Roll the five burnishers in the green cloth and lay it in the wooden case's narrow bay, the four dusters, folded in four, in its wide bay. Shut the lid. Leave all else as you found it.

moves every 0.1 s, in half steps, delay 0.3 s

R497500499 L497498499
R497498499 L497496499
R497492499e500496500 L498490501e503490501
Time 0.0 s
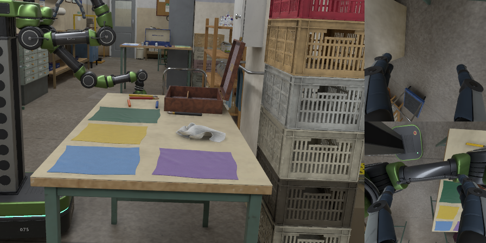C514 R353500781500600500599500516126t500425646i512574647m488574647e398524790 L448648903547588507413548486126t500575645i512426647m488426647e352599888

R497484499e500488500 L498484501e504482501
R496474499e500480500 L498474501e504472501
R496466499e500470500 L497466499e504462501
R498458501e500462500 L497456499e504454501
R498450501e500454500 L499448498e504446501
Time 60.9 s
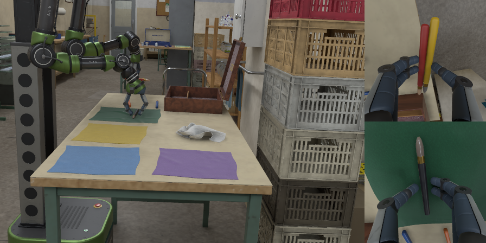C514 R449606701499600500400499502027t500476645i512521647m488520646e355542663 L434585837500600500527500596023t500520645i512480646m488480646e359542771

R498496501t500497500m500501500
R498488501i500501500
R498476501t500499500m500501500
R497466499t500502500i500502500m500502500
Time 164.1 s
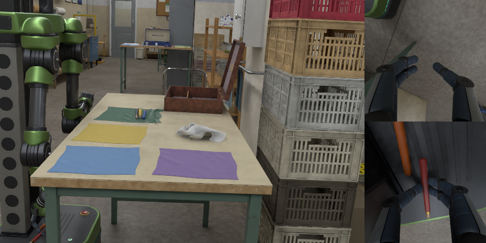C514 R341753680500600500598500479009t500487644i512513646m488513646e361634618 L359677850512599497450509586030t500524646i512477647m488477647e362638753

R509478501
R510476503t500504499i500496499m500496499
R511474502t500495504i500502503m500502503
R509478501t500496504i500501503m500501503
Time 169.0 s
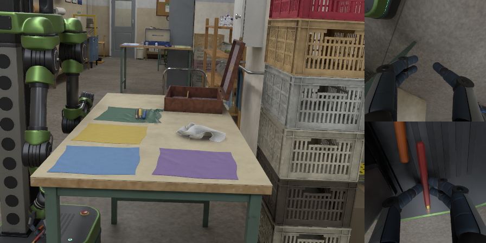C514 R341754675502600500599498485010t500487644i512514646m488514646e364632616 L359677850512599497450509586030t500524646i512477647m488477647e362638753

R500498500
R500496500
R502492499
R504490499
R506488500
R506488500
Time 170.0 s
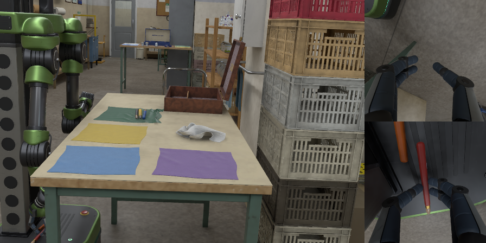C514 R342751674502600500599498485010t500487644i512514646m488514646e362632614 L359677850512599497450509586030t500524646i512477647m488477647e362638753

R502494499
hold
hold
R500500500
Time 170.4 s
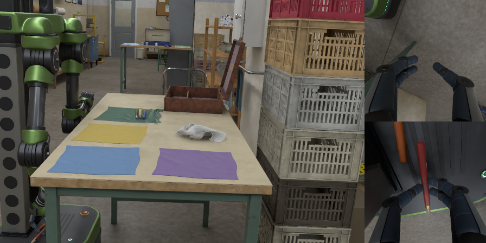C514 R343750675502600500599498485010t500487644i512514646m488514646e361631613 L359677850512599497450509586030t500524646i512477647m488477647e362638753

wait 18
Ri500493497
hold
hold
R504492505
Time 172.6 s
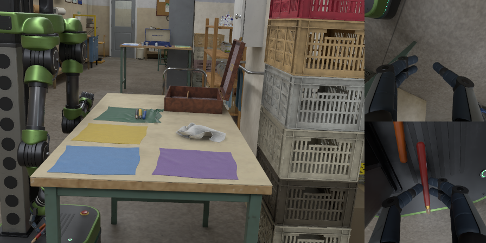C514 R343750675502600500599498485010t500487644i512514646m488514646e361631613 L359677850512599497450509586030t500524646i512477647m488477647e362638753

R505482509
R507470514501500497500
R509460520
R512452523
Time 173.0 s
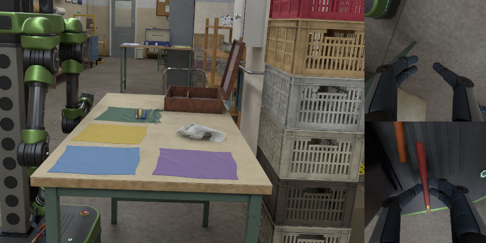C514 R343749675502600500599498485010t500487644i512513646m488514646e361631612 L359677850512599497450509586030t500524646i512477647m488477647e362638753

R514448527
R514444527
R514440527499500498500
R514438529
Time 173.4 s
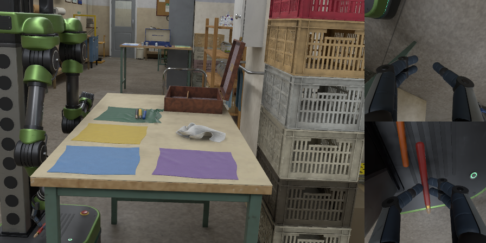C514 R345742679503600500599497485010t500487644i512513646m488514646e359630610 L359677850512599497450509586030t500524646i512477647m488477647e362638753

R514438529
R514442529501502497500
R512444528
R511448526
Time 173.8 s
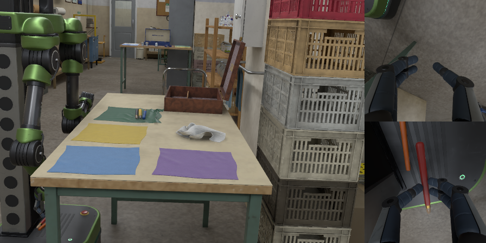C514 R347732683504600500599496485010t500487644i512513646m488514646e356629608 L359677850512599497450509586030t500524646i512477647m488477647e362638753

R510454524499500498500
R509462520
R507470514
R505480509
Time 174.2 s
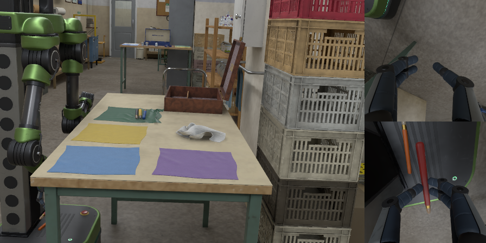C514 R349724687505600501599495484010t500487644i512513646m488514646e355629608 L359677850512599497450509586030t500524646i512477647m488477647e362638753

hold
hold
hold
hold
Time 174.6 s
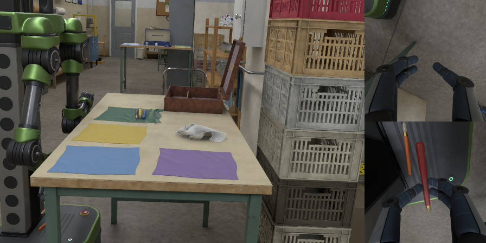C514 R350720689505600500599495484010t500487644i512513646m488514646e354629608 L359677850512599497450509586030t500524646i512477647m488477647e362638753

R500498500 L500498500
R500494500 L500494500
R500486500e502486499 L500486500e500486500
R500478500e502476499 L500478500e500476500
R500468500e502466499 L500468500e500466500
R500462500e502460499 L499462498e500460500
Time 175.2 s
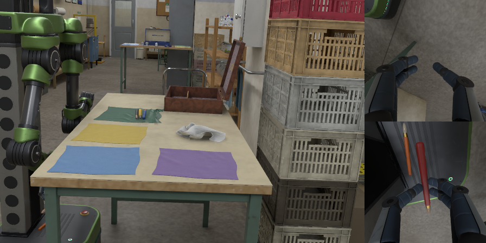C514 R350719689505600500599495484010t500487644i512513646m488514646e354629608 L359676850512599497450509586030t500524646i512477647m488477647e362638753

R500454500e502454499 L499452498e500454500
R500446500e501448497 L499444498e500448500
R500438500e501444496 L500438500e501446502
R499434498e501442496 L500436500e501444502
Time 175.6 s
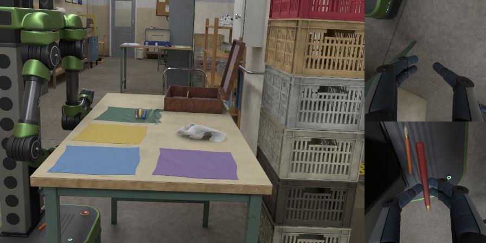C514 R350713690505600500599495484010t500487644i512513646m488514646e354623608 L359670850512599497450509586030t500524646i512477647m488477647e362632753

R499436498e501442497 L498438501e501444502
R500438500e501442497 L498438501e501444502
R500442500e502444499 L498442501e501444502
R500444500e502444499 L500442500e500444500
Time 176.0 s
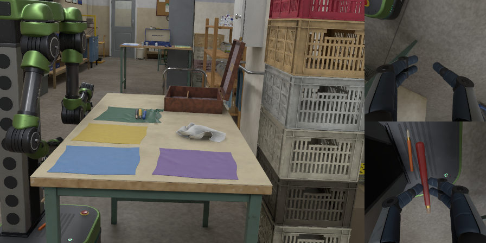C514 R350703689505600500599495484010t500487644i512513646m488514646e354614607 L359660850512599497450509586030t500524646i512477647m488477647e362623753

R500444500e502444499 L500444500e500444500
R500446500e503444501 L500446500e500444500
R500446500e502444499 L500444500e500444500
R500444500e502444499 L500442500e500444500
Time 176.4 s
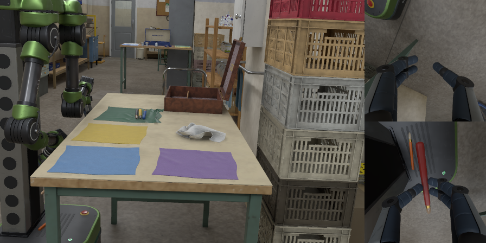C514 R350693689505600500599495484010t500487644i512513646m488514646e354605607 L359651850512599497450509586030t500524646i512477647m488477647e362614753

R500444500e502444499 L500444500e500444500
R500444500e502444499 L500446500e500444500
R500444500e502444499 L499444498e500444500
R500444500e502444499 L499444498e500444500
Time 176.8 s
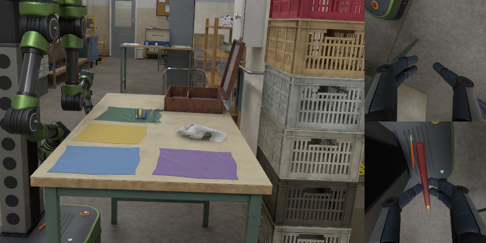C514 R350685690505600500599495484010t500487644i512513646m488514646e354596607 L359642850512599497450509586030t500524646i512477647m488477647e362605753

R500444500e502444499 L499444498e500444500
R500446500e502444499 L500446500e500444500
R500446500e502444499 L500446500e500444500
R498442501e502444499 L500442500e500444500
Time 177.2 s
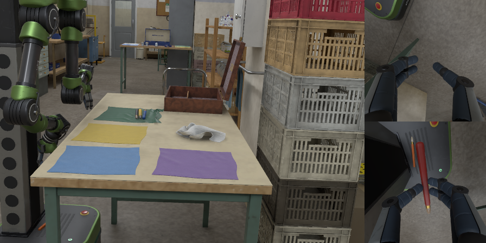C514 R350676690505600500599495484010t500487644i512513646m488514646e354587607 L359633850512599497450509586030t500524646i512477647m488477647e362596753

R498442501e502444499 L500442500e500444500
R499444498e502444499 L498442501e500444500
R499446498e500444500 L498446501e500444500
R499444498e500444500 L498444501e500444500
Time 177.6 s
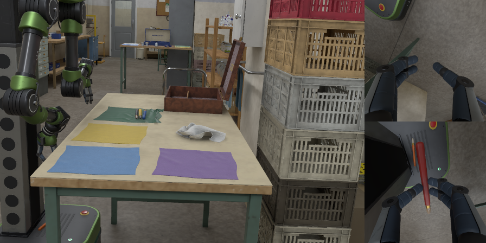C514 R350667690505600500599495484010t500487644i512513646m488514646e354578607 L359624850512599497450509586030t500524646i512477647m488477647e362587753

R500444500e500444500 L499444498e500444500
R500442500e502444499 L499442498e500444500
R500444500e500444500 L499444498e500444500
R500444500e502444499 L500442500e500444500
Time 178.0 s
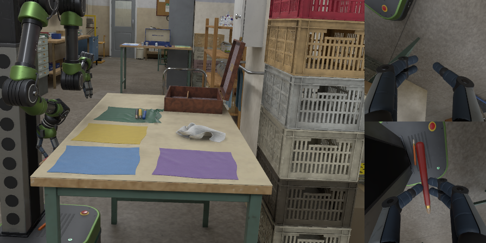C514 R350658689505600500599495484010t500487644i512513646m488514646e354569607 L359615850512599497450509586030t500524646i512477647m488477647e362578753

R500444500e502444499 L500442500e500444500
R500442500e502444499 L500442500e500444500
R500444500e502444499 L500444500e500444500
R500444500e502444499 L500446500e500444500
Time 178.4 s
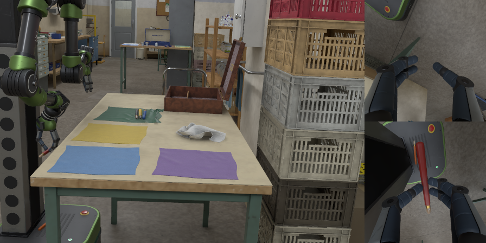C514 R350649689505600500599495484010t500487644i512513646m488514646e354560607 L359606850512599497450509586030t500524646i512477647m488477647e362569753

R499444498e502444499 L500444500e500444500
R500444500e502444499 L500444500e500444500
R500444500e502444499 L499444498e500444500
R500444500e502444499 L499444498e500444500
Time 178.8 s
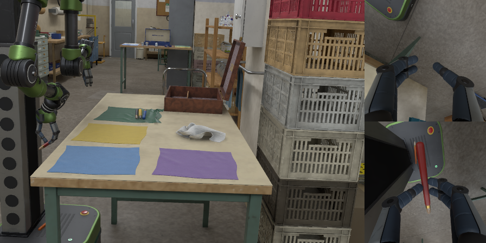C514 R350640690505600500599495484010t500487644i512513646m488514646e354551607 L359597850512599497450509586030t500524646i512477647m488477647e362560753

R500444500e502444499 L497444499e500444500
R500446500e502444499 L498444501e500444500
R499448498e502444499 L500446500e500444500
R499452498e501446502 L500452500e499444498
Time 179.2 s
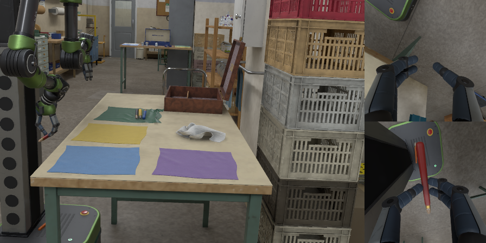C514 R350631690505600500599495484010t500487644i512513646m488514646e354542607 L359588850512599497450509586030t500524646i512477647m488477647e362551753

R500458500e501448504 L500458500e501446497
R500466500e501458504 L499466498e499456498
R500476500e503470501 L499474498e499470498
R499484498 Le500484500
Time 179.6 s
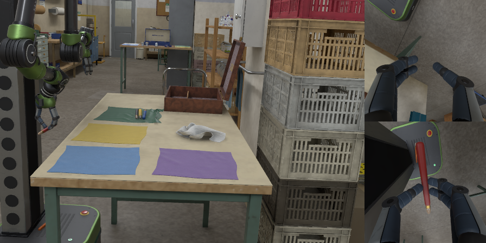C514 R350623689505600500599495484010t500487644i512513646m488514646e354533608 L359580850512599497450509586030t500524646i512477647m488477647e362542753

hold
hold
hold
R498498501
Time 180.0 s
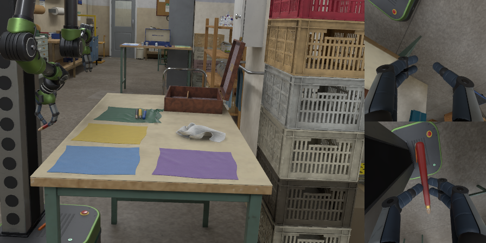C514 R350620689505600500599495484010t500487644i512513646m488514646e354529608 L359577850512599497450509586030t500524646i512477647m488477647e362539752

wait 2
R500498500 L500496500
R500490500e500488500 L500488500e500490500
R500472500e500472500 L498472501e500472500
R500454500e501454497 L498454501e500456500
R499438498e501444496 L498438501e501446502
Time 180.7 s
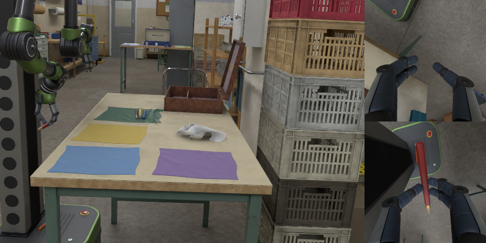C514 R350620690505600500599495484010t500487644i512513646m488514646e354529608 L359577850512599497450509586030t500524646i512477647m488477647e362538752

R499432498e501442496 L499432498e501444502
R499436498e501442496 L499434498e501444502
R500446500e500444500 L499444498e500444500
R500462500e501452504 L500462500e499450498
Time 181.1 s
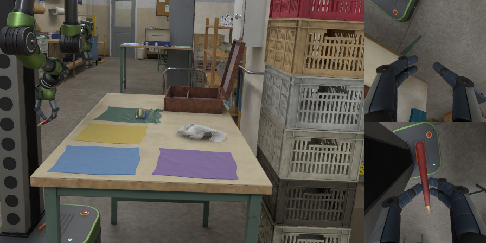C514 R350612690505600500599495484010t500487644i512513646m488514646e354521608 L359570850512599497450509586030t500524646i512477647m488477647e362531753

hold
hold
hold
hold
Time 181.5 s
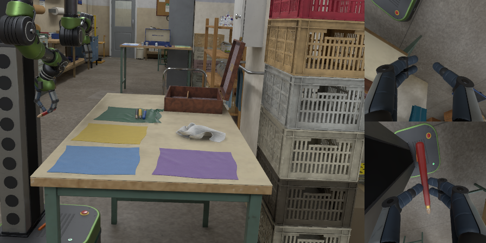C514 R350604689505600500599495484010t500487644i512513646m488514646e354513608 L359561850512599497450509586030t500524646i512477647m488477647e362523753

R503492503499500498500
R507486508500498494500
R513480514499498492500
R517476518499496490500
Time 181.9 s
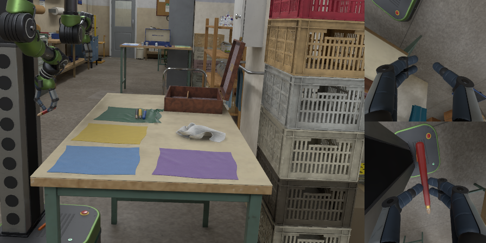C514 R350603690506600500599495484010t500487644i512513646m488514646e354513608 L359561850512599497450509586030t500524646i512477647m488477647e362522752

R524474519501496489500
R526472521500496487500
R532472521500496487500
R535474522500496487500
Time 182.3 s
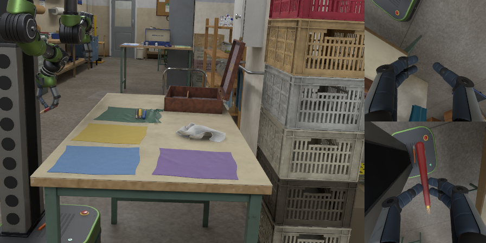C514 R353600692510599500598490486010t500487644i512513646m488514646e355513609 L359561850512599497450509586030t500524646i512477647m488477647e362522752

R540478518498496488500
R542480517498496488500
R546484516498496488500
R551488512498496488500
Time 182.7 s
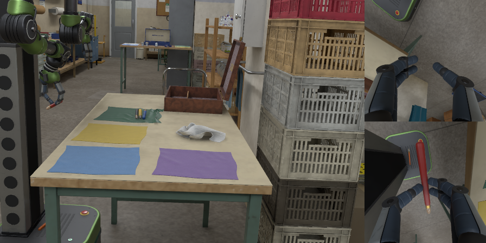C514 R359596695517599500598483488010t500487644i512513646m488514646e354514611 L359561850512599497450509586030t500524646i512477647m488477647e362522752

R557490512499494490500
R563492512499494490500
R570492514499494490500
R577492514499496490500
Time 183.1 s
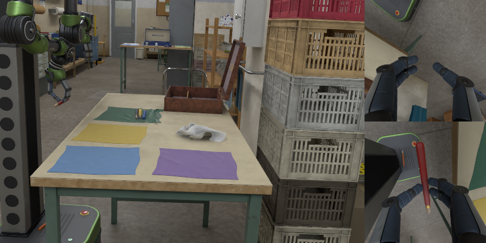C514 R367594698523597499597477491010t500487644i512513646m488514645e351516615 L359561850512599497450509586030t500524646i512477647m488477647e362522752

R581492515497496491500
R584494516497496491500
R586494515497494491500
R586496515499494492500
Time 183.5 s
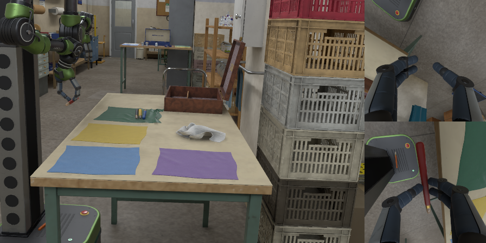C514 R379592700528596500596472494010t500487644i512513646m488514645e348517621 L359561850512599497450509586030t500524646i512477647m488477647e362522752

R585496513499496492500
R582498512499496492500
R584498511499496496500
R584500511498496501500
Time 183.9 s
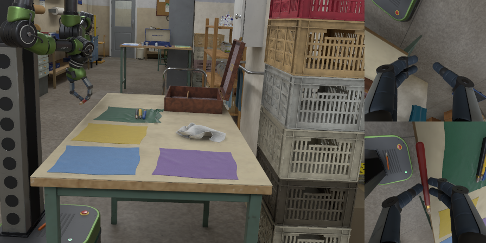C514 R393592702532595500595468497010t500487644i512513646m488514645e348520629 L359561850512599497450509586030t500524646i512477647m488477647e362522752

R589500507497496503500
R595502506497494503500t500505498
R601504504498494505500
R602506501498494505500
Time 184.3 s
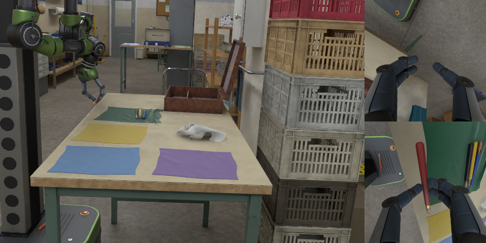C514 R407592704533595499595467499010t500487644i512513646m488514645e351522639 L359561850512599497450509586030t500524646i512477647m488477647e362522752

R601508499498494505500
R599508498
R594510495499496504500
R587510495499496504500
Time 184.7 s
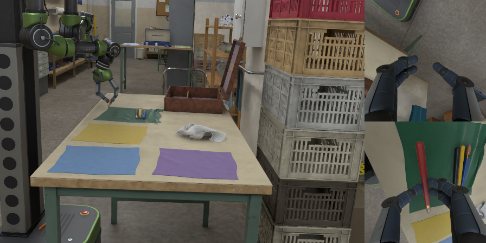C514 R423593705530596499595470503010t500487644i512513646m488514645e359523649 L359561850512599497450509586030t500524646i512477647m488477647e362522752

R576510495
R566510494499496503500
R549510496
R537510496
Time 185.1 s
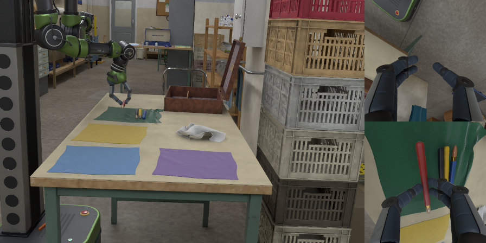C514 R438595704527596500596473505010t500487644i512513646m488514645e370522656 L359561850512599497450509586030t500524646i512477647m488477647e362522752

R522512497
R512514498
R504516499
R502518499
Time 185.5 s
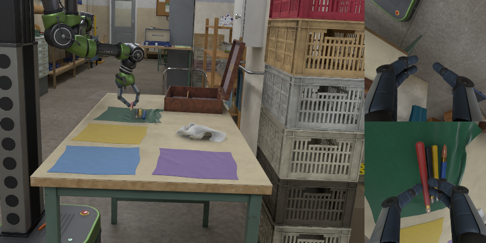C514 R445597704526596500596474507010t500487644i512513646m488514645e376521660 L359561850512599497450509586030t500524646i512477647m488477647e362522752

R501518497
R501518497
R499516498
R499514498
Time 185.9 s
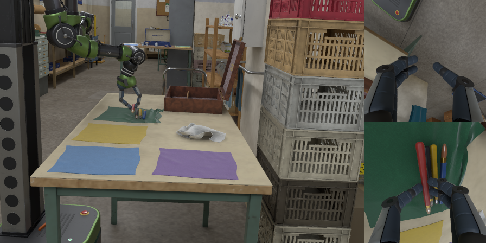C514 R446600704526596499596474507010t500487644i512513646m488514645e377520660 L359561850512599497450509586030t500524646i512477647m488477647e362522752

hold
hold
hold
hold
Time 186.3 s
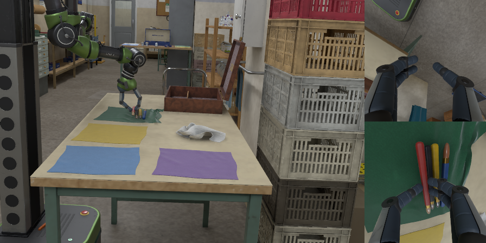C514 R446603704526596499596474507010t500487644i512513645m488514645e378520661 L359561850512599497450509586030t500524646i512477647m488477647e362522752

hold
hold
R495498498
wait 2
R497498499
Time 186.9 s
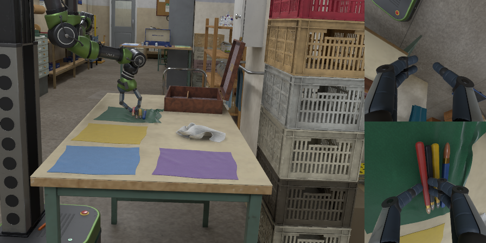C514 R446603704526596500596474507010t500487644i512513645m488514645e378520661 L359561850512599497450509586030t500524646i512477647m488477647e362522752

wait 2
R497500499
R497502499
R497504499
hold
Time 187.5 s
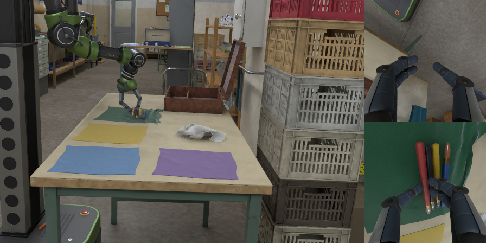C514 R446603704526596500596474507010t500487644i512513645m488514645e378520661 L359561850512599497450509586030t500524646i512477647m488477647e362522752

R499502496
hold
hold
hold
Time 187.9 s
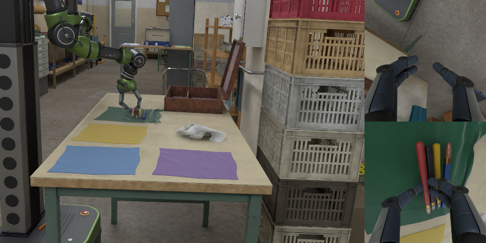C514 R446603704526596500596474507010t500487644i512513645m488514645e378520661 L359561850512599497450509586030t500524646i512477647m488477647e362522752

Rt500504499i500495498m500496499
Rt500501500i500498500m500499500
Rt500499500i500501500m500501500
Rt500498500i500502500m500502500
hold
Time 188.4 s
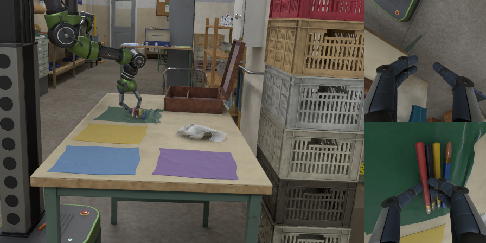C514 R446603703526596500596474507010t500486644i512513646m488514646e378520661 L359561850512599497450509586030t500524646i512477647m488477647e362522752

hold
Rt500497500i500503500m500503500
Rt500496501i500504501m500503501
Rt500495501i500505501m500504501
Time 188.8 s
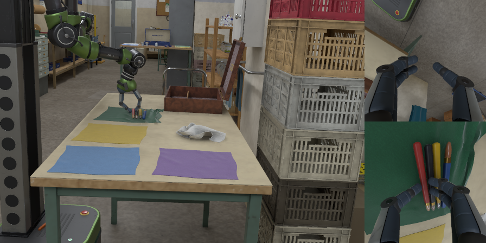C514 R446603703526596500596474507015t500484645i512515646m488516646e378520661 L359561850512599497450509586030t500524646i512477647m488477647e362522752

hold
R497498499
R497494499
R496488499t500499500
R493480498
R489472498501502497500
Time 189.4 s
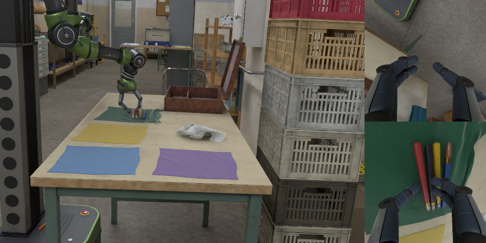C514 R446603703527596500596474507023t500479645i512520646m488520647e378520661 L359561850512599497450509586030t500524646i512477647m488477647e362522752

R486468496501502496500
R484466497500502494500
R484468495500502494500
R480472496
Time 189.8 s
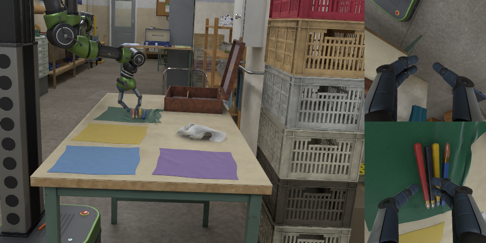C514 R445600703527596500596473506024t500478645i512520647m488520647e376521659 L359561850512599497450509586030t500524646i512477647m488477647e362522752

R473478496501504497500
R463484496501504497500
R449488499501506497500
R432492500502506499500
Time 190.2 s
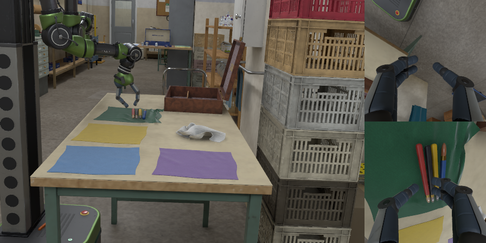C514 R443595703530595499595470505024t500478645i512520647m488520647e371522657 L359561850512599497450509586030t500524646i512477647m488477647e362522752

R418492501502506499500
R405492501503506501500t500501500
R396494504503506501500
R387494505503506501500
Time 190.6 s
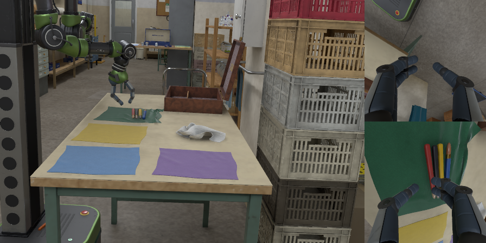C514 R434593703531595499595469502024t500478645i512520647m488520647e364522653 L359561850512599497450509586030t500524646i512477647m488477647e362522753

R386496505504506499500
R386496505504508499500i500499500
R390496506504508501500
R394498507503508501500
